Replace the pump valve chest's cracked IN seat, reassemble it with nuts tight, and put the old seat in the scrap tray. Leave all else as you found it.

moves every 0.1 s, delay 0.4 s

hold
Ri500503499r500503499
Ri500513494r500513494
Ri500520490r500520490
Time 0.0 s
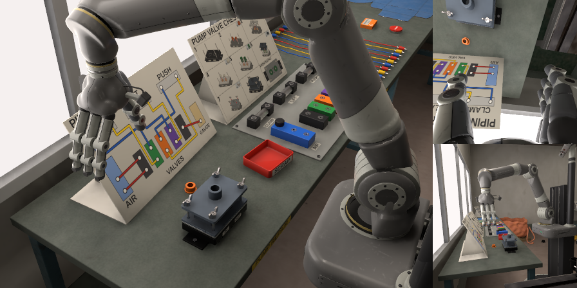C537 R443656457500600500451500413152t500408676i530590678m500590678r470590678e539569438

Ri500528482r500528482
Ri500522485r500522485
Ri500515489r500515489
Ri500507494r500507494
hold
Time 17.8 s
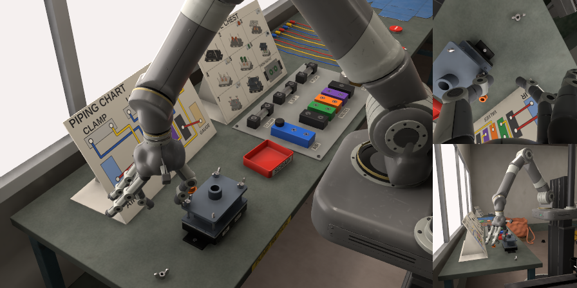C537 R468694451500600500402500481045t500465676i530622659m500534678r470616664e524544438

R510500530
R489500533t500497501
R471500516
R465500493t500499500
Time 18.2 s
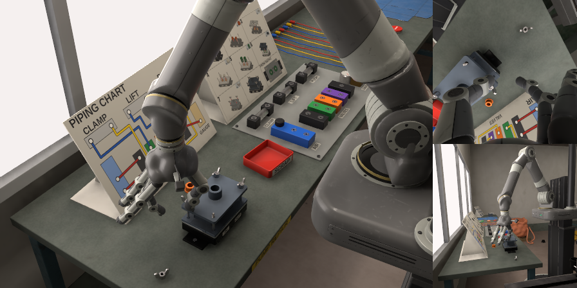C537 R477694450500600500402500481044t500466676i530622659m500534678r470616664e528541438

R481499472
R504499464t500503499
R527499479t500503499
R537500502t500501500
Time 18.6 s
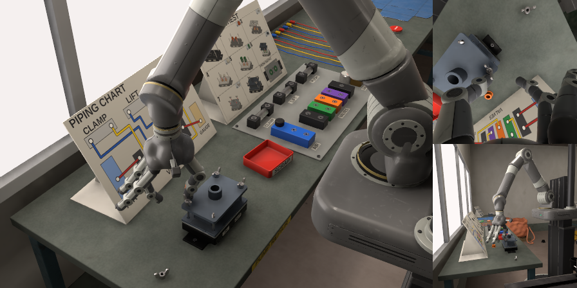C537 R469694456500600499402500481049t500461677i530622659m500534678r470616664e524544441

R523500525t500499500
R500500536e499503514
R477500524t500498501e488510507
R464500503e482513499
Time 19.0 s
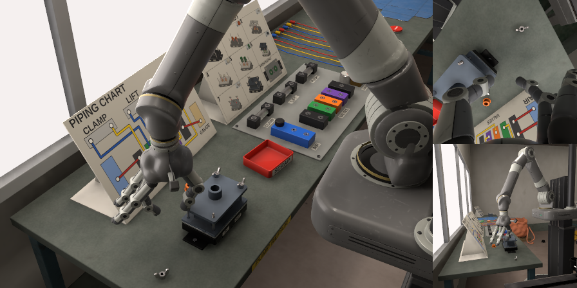C537 R474693448500600500402500480044t500466675i530622659m500534678r470616664e526542437

R473500479e488507488
R493500465e498499481
R519499472t500503499e509491486
R536499489e517487496
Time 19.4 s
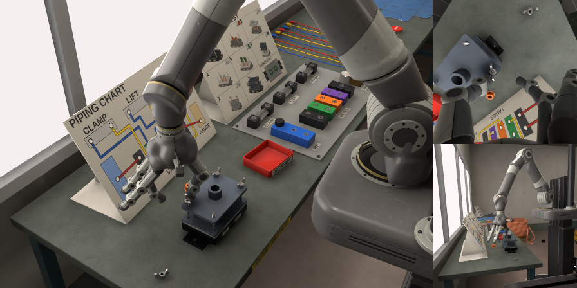C537 R470693458500600499402500481048t500462676i530622659m500534678r470616664e524544441

R530500516e514491509
R512500534e505499518
R486500530t500497501e493507516
R467500514t500497501e484512507
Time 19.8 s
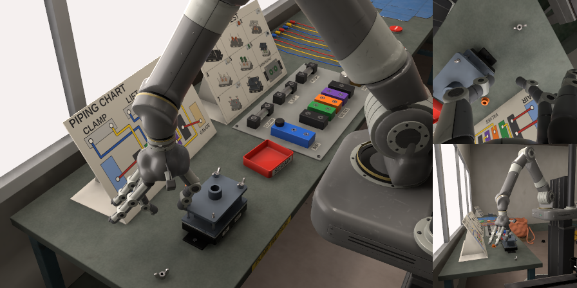C537 R475693448500600500402500481043t500467675i530622659m500534678r470616664e527541435

R468500488t500499500e485510493
R483500468e493503483
R509499468t500503499e505494483
R531499480e515488490
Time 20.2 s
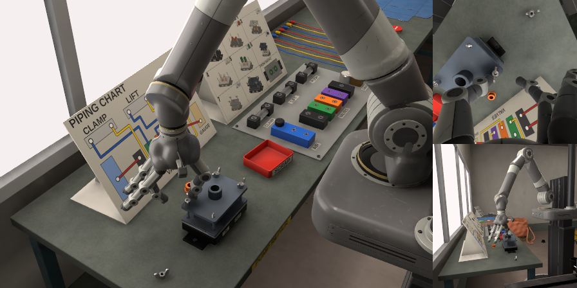C537 R474693458500600499402500481047t500463676i530622659m500534678r470616664e527542441

R533500506e516489504
R522500528e510495516
R496500533e498504518
R474500524t500497501
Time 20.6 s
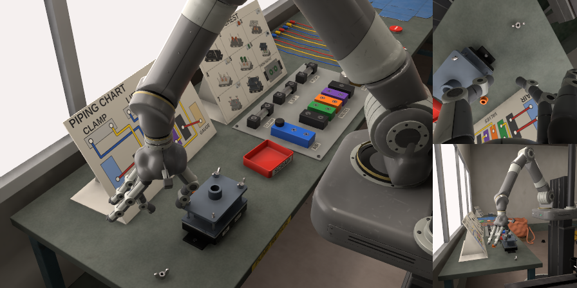C537 R473693447500600500402500481044t500466675i530622659m500534678r470616664e526541435

R467500499
R474500476t500501500
R498499467t500503500
R522499471t500503500
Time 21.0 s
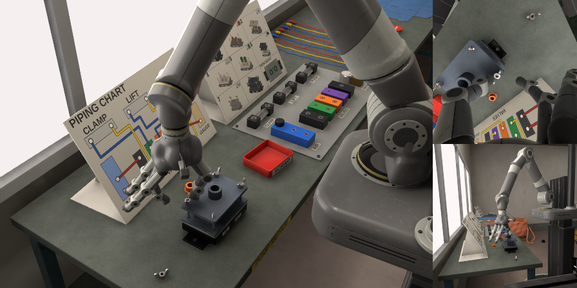C537 R473693458500600499402500481048t500462676i530622659m500534678r470616664e526542441

R529500491t500502500
R523500510t500501500
R517500511
R515499504
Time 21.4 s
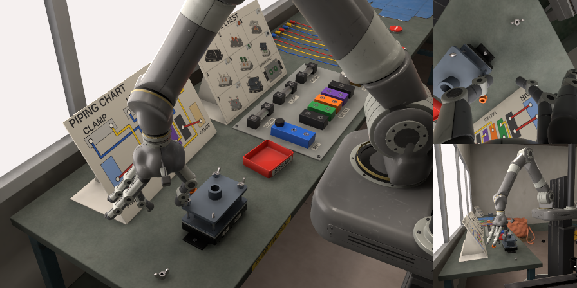C537 R471693447500600500402500481047t500464676i530622659m500534678r470616664e526542436

R511499507
R505500515
R501500513
hold
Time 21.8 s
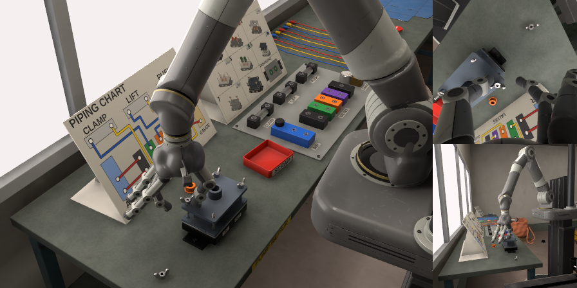C537 R479693450500600500402500481046t500464676i530622659m500534678r470616664e529540437

hold
hold
hold
hold
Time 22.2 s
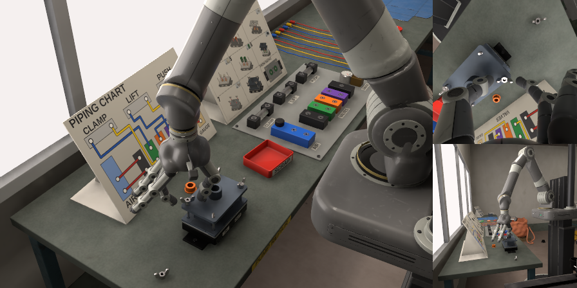C537 R481693455500600499402500481046t500464676i530622659m500534678r470616664e531539440

hold
R500500501t500509500i500502498m500491500r500509492
Rt500502499m500497499r500508493
R501500501t500504499i500499500m500494499r500505496
Rt500505500i500503497m500495500r500506495
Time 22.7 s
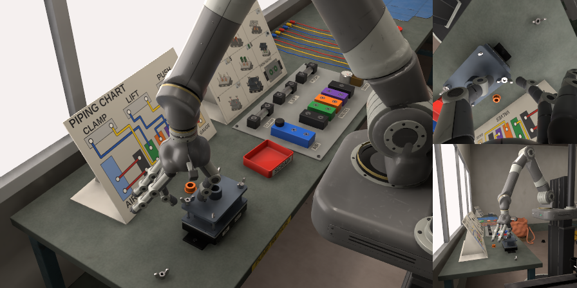C537 R481693454500600500402500481046t500464676i530622659m500534678r470616664e531539440

Rt500504500m500496500
Rt500504500m500501500
Rt500501500m500497499r500501499
Rt500502499i500501499m500495498r500498502
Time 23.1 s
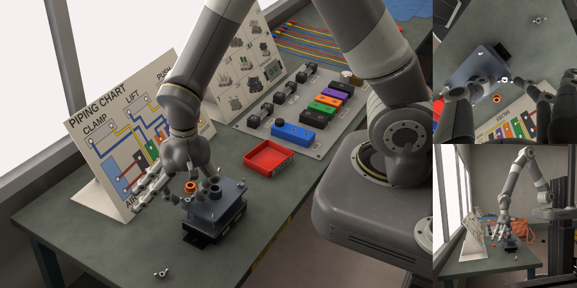C537 R482693455500600500402500481035t500469675i530619662m500528678r470621660e531539440

R500499500i500499501m500493498r500496504
R500493500i500498502m500494499r500495504
R500486500i500499501m500495499
R500482500t500503499i500499501r500497503
R499483502501498500500m500496499r500496503
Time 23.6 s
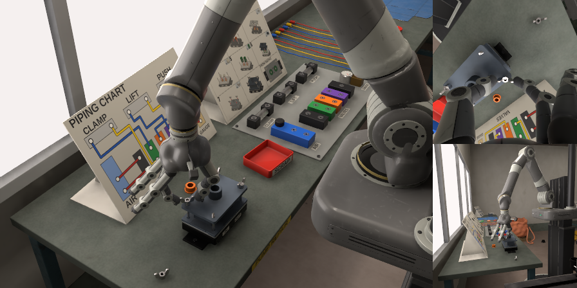C537 R482693455500600500402500481032t500471676i530620661m500527678r470622659e531539440

R495490509501490500500
R491500519500480499500i500499501r500499500
R485512532500468499500
R480524541499458500500
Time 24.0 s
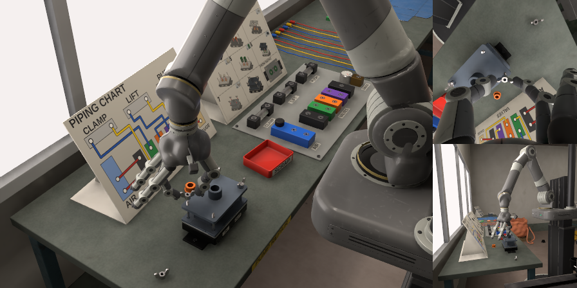C537 R481686455500600500402500481032t500470676i530618663m500526678r470618663e536536438

R479536544499454500500
R480544543500456500500
R484546533500466501500
R489543521500477502500
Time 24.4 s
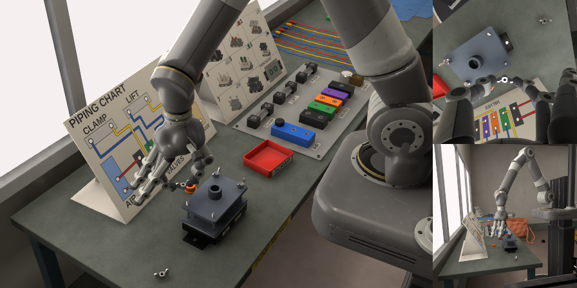C537 R478687463500600501412501452032t500471676i530617664m500526678r470611668e533538444

R495532510501488502500
R499520503
R500509499
hold
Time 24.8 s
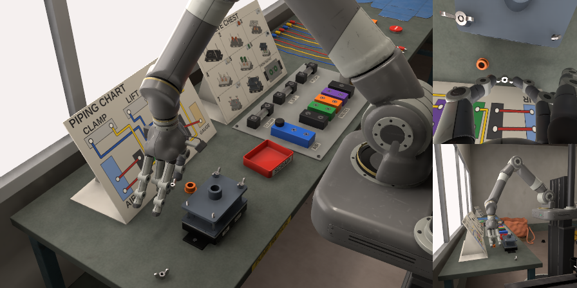C537 R469708482501600499461500408032t500471676i530617664m500526678r470610668e520558467

hold
hold
Rt500502500m500497500r500505496
R500501500t500501500m500499500r500502499
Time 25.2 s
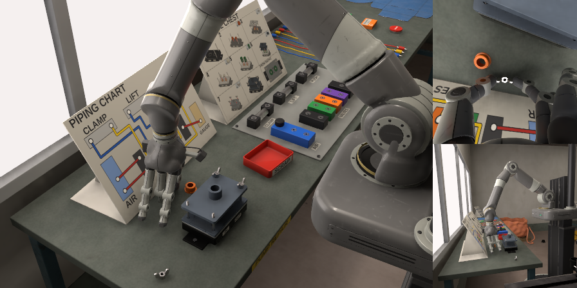C537 R468715483500600500467500405032t500471676i530617664m500526678r470610668e517562469

Rt500499500m500501500r500501500
Rt500498500m500502500
Rt500496500m500503500
R500498500t500495500m500504500
